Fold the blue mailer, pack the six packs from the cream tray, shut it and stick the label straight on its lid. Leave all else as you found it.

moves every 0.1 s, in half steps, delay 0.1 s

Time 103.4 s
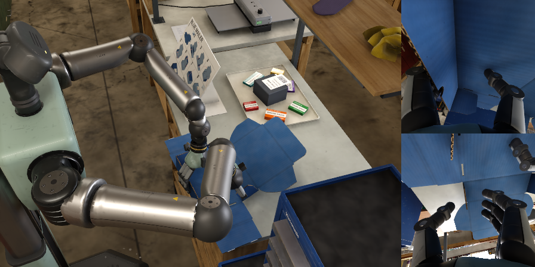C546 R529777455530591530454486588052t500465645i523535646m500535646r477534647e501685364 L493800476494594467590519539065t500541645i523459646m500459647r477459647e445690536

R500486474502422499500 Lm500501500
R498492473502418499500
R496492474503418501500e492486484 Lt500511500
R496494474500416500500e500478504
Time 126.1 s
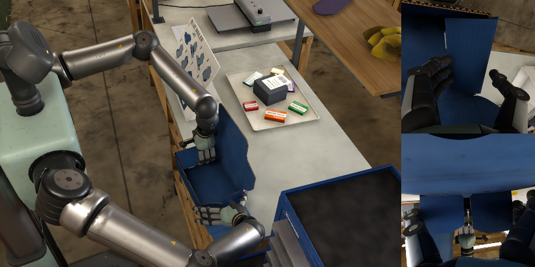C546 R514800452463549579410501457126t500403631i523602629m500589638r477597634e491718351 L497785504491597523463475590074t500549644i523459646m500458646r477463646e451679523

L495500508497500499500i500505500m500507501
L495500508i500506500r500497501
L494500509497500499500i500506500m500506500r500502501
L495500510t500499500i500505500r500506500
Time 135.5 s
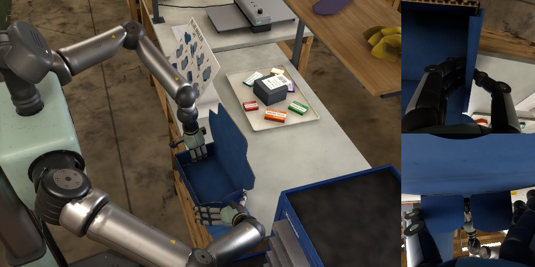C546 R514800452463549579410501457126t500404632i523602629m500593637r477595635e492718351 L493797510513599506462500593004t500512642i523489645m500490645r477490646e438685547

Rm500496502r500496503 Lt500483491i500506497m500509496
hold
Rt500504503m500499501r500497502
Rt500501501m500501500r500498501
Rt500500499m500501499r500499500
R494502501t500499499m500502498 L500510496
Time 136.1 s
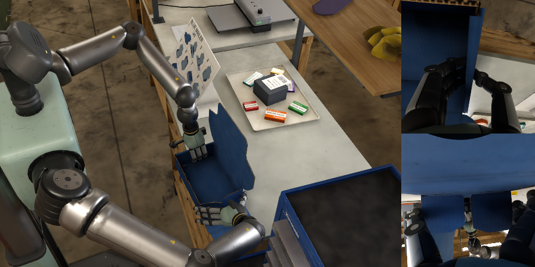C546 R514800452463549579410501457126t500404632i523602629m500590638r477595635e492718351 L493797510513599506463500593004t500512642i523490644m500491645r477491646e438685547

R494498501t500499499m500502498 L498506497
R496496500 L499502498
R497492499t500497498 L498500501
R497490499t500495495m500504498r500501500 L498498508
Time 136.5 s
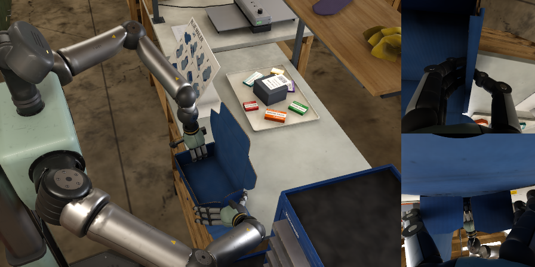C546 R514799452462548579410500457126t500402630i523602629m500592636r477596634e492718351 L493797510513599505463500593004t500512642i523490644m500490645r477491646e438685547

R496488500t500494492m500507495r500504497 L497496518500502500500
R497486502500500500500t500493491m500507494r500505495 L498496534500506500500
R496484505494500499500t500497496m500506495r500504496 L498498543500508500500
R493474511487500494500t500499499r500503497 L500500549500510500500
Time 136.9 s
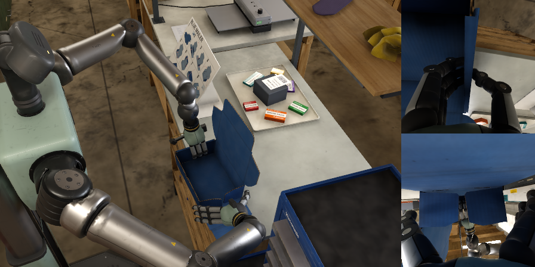C546 R514797452462548579410500457126t500398625i523602629m500598632r477599631e491717350 L494797515513599505466500594004t500511642i523489644m500490645r477491646e436684549

R490466518479500489500t500499499m500503498r500502498 L501498551500510500500
R489460521477500489500 L500498549500510500500
R489456516475500490500r500501499 L499498548500510500500e480514521
R490452506475498490500 L500500542502508499500
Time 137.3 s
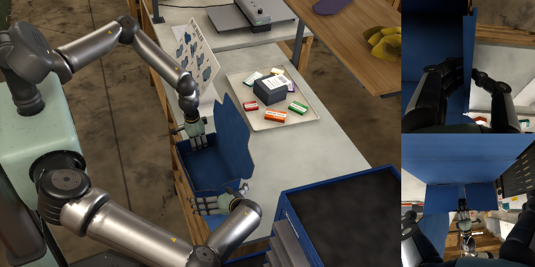C546 R512790455466562571410500457126t500398625i523602629m500602629r477602629e493711349 L494797526513599504473500596004t500511642i523488644m500490645r477491646e432684554

R488450500476494487500 L499500536502506499500t500484493i500508497m500511496
R488450496477492489500 L499500533500506500500
R490450495479494489500 L499498529500506500500
R492468498487496494500 L499498517
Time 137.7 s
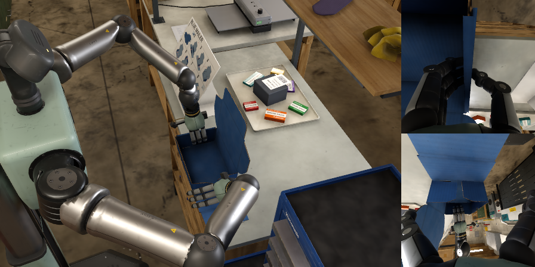C546 R511780455470576558411500454126t500398625i523602629m500602629r477602629e495701350 L494797534513599503478500598004t500511642i523488645m500490646r477491646e428685558

R496488500494498499500
hold
L499498498
hold
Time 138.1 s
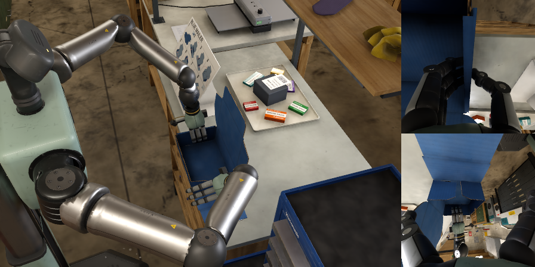C546 R510777455470579554412500453126t500397625i523602629m500602629r477602629e496697351 L494797535513599503479500598004t500511642i523488645m500490646r477491646e427685558

hold
R496496500
R493496500
hold
hold
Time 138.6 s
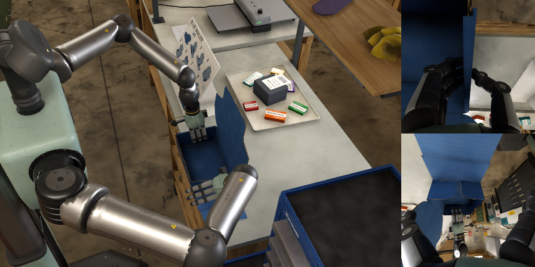C546 R510777455470579554412500453126t500397625i523602629m500602629r477602629e496697351 L494797535513599503479500598004t500511642i523488645m500490646r477491646e427685558

hold
Rt500501501i500500501m500499500r500500501
Rt500506506i500494505m500493505r500494505
Rt500516514i500483512m500484512r500483512
Rt500522517i500475515m500480513r500475515
Rt500522516i500478513m500480513r500478513
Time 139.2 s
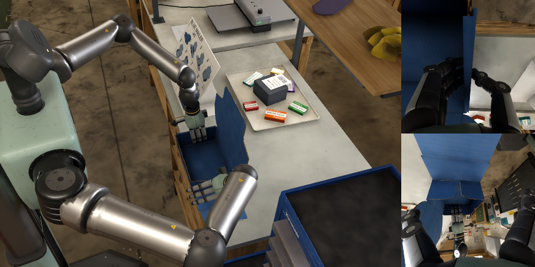C546 R510777455470579554412500453126t500405632i523592637m500593636r477592637e496697351 L494797535513599503479500598004t500511642i523488645m500490646r477491646e427685558

Rt500516510m500485508
hold
hold
hold
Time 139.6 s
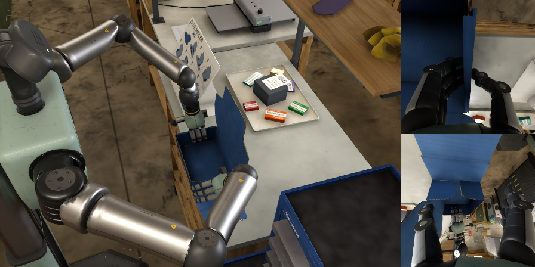C546 R510777455470579554412500453126t500423644i523575647m500575646r477575647e496697351 L494797535513599503479500598004t500511642i523488645m500490646r477491646e427685558

R493494497493522507500t500504500i500496500m500496500r500496500
R490492495484544517500t500507500i500493500m500493500r500493500 L498500501
R486490492483552522500t500510500i500491500m500490500r500491500 L497502499
R486490492483554522500t500511500i500490500m500490500r500490500e493498485
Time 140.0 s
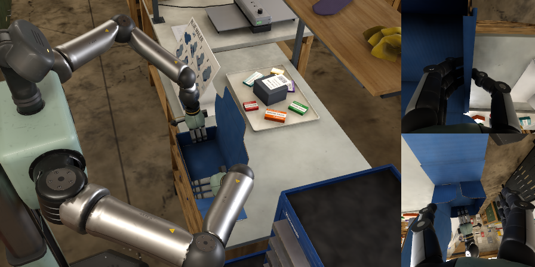C546 R509776454476580554404490472123t500429645i523569647m500569647r477569647e495698349 L494797535513599503479500598004t500511642i523488645m500490646r477491646e427685558

R487490494483554522500t500510500i500490500m500490500r500490500 L497504499
R488490496483552522500t500508500i500490500m500490500r500490500 L497506499
R488492496483552522500t500506500i500490500m500489500r500490500
R488492496482552520500t500506500i500490500m500488500r500490500 L497508499
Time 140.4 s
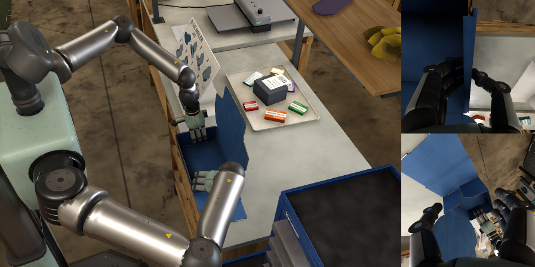C546 R506774452484584552405473514099t500440645i523556647m500556647r477556647e494697346 L494797535514599503479500598004t500511642i523488645m500490646r477491646e427685558

R488490496481552523500t500506500i500490500m500488500r500490500 L497510499
R488490496483552522500t500508500i500489500m500489500r500489500
R489492497482554520500t500508500i500489500m500489500r500489500 L497512499
R491492496482554520500t500509500i500489500m500489500r500489500e511490521 L497514499
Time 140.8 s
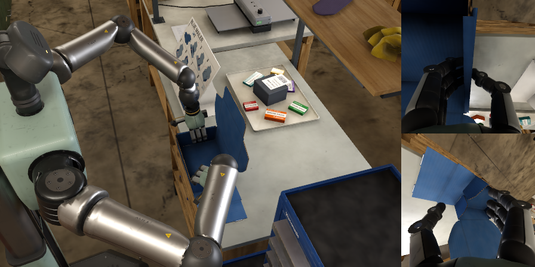C546 R504772451490588546424463554079t500446646i523544647m500543647r477544647e494697347 L494797535514599503479500598004t500511642i523488645m500490645r477491646e427686558

R491490496483552522500t500509500i500489500m500488500r500489500e511488521
R489490497483552522500t500510500i500489500m500488500r500489500e513488525 L496516500
R491490496481554523500t500510500i500488500m500488500r500488500
R491492496483550522500t500509499i500488499m500495499r500488499 L496518500
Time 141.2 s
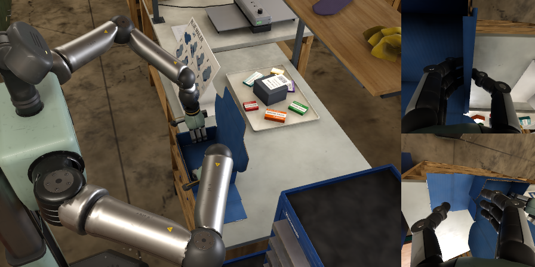C546 R502771450492592537458463583055t500456646i523531647m500529647r477531647e496695351 L494797535514599503479500598004t500511642i523488644m500490645r477491646e427686558

R494494499490530513500t500510499i500494499m500495499r500494499
Rt500511500i500495500m500496500r500495500
Rt500512500i500498500r500498500
R500500500500500500500i500500501m500501500r500500501
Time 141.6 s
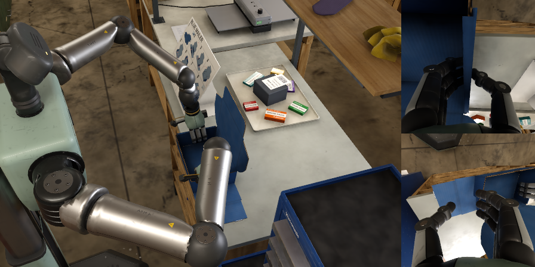C546 R501770449491594533477466591038t500467645i523522647m500523646r477522647e498694354 L494797535514599503479500598004t500511642i523488644m500490645r477491646e427686558

Rt500506498i500496499m500496499r500496499
R500504496503500501500t500512496i500492498m500492498r500492498
R504530465515500502500t500503500i500499500m500499501r500499500
R509560434530498507500t500502500i500500499m500501500r500500499
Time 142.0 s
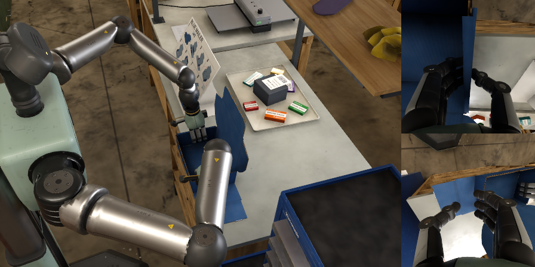C546 R502771448491593535477463590022t500478643i523518646m500518645r477518646e497695353 L494797535514599503479500598004t500511642i523488644m500490645r477491646e427686558

R510576414537498510500t500498502i500504501m500504501r500504501
R510576414536498509500
R509574434529498506500
R504570457521500504500
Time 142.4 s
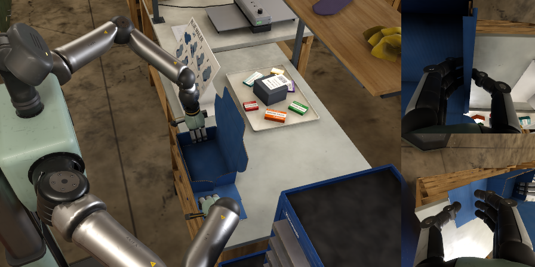C546 R504787431484581557479441578026t500477645i523521647m500521646r477521647e483703330 L494797535514599503479500598004t500511642i523488644m500490645r477491646e427686559

R501566483
R499564498503500501500
R497552511e513522520
R495540519e513518520
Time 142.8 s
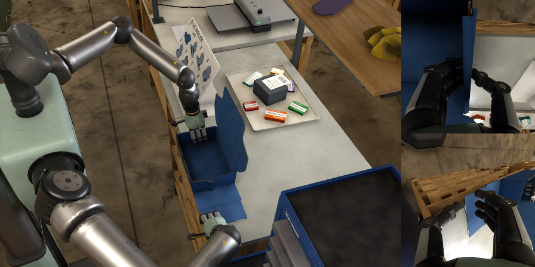C546 R504801428483576562480436574027t500477645i523521647m500521646r477521647e480709327 L494797535514599503479500598004t500511642i523488644m500490645r477491646e427686558

R492520529e516510523
R489504535e514506519
R487496541e513512520
R491496539e512510519
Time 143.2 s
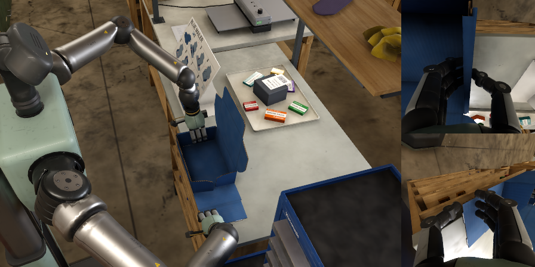C546 R502805434483577562480436574027t500477645i523521647m500521646r477521647e482711331 L494797535514599503479500598004t500511642i523488644m500490645r477491646e427686558

R494498525
hold
hold
Rt500501500
hold
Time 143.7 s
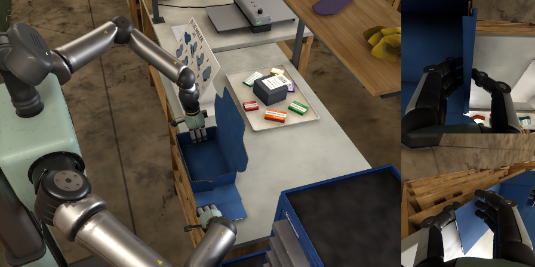C546 R501805438483577562480436574027t500477645i523521647m500521646r477521647e484713334 L494797535514599503479500598004t500511642i523488644m500490645r477491646e427686558

hold
hold
R501500502
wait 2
R499498503
hold
R504482507
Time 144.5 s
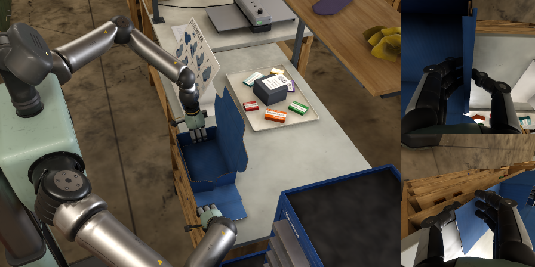C546 R502805438483577562480436574026t500477645i523521647m500521646r477521647e484713334 L494797535514599503479500598004t500511642i523488644m500490645r477491646e427686558

R513454513
R520434521
R523432526
R524434532
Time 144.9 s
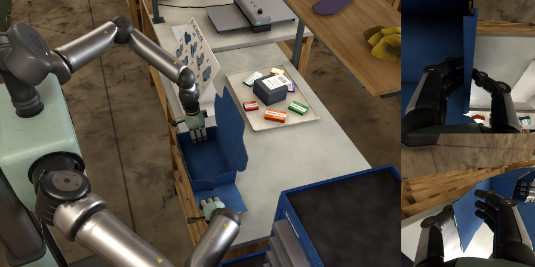C546 R505795441483577562480436574026t500477645i523521647m500521646r477521647e485710334 L494797535514599503479500598004t500511642i523488644m500490645r477491646e427686558

R527438537
R529442543
R528446549
R520452556
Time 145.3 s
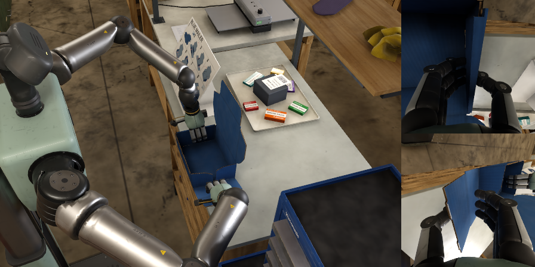C546 R511782449483577562480436574027t500477645i523521647m500521646r477521647e489706339 L494797536514599503478500598004t500513642i523489644m500491645r477492645e427686559

R513458563e528488549 Lt500482491i500506498m500508497
R504466568e529488555
R495474571t500501499
R487486571
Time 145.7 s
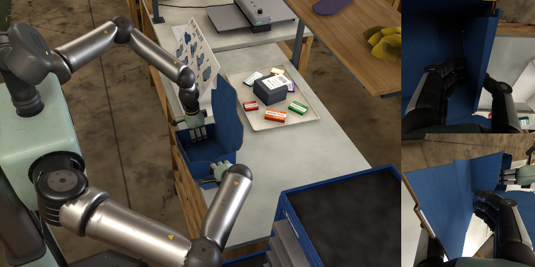C546 R513773463483577562480436574027t500476645i523521647m500521646r477521647e495704349 L494797536514599504478500598005t500515643i523490643m500492644r477495644e427686559

R481496573
R481504573
R478514579t500504499
R478530575i500498500m500499500r500498500
